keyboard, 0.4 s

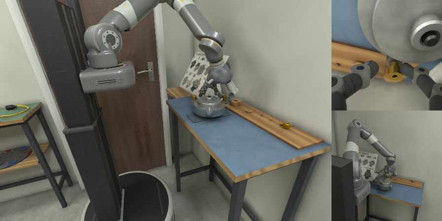R 277 284 753, 34 91 23, -53 -1 85, 33, tips 0 -25 175, 30 124 157, 0 31 179, -30 125 157. Camera 372, -3 41 91, 100 7 0

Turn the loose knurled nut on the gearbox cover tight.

> d15 w34 x6 thumb 0 -2 1 middle 0 -1 0
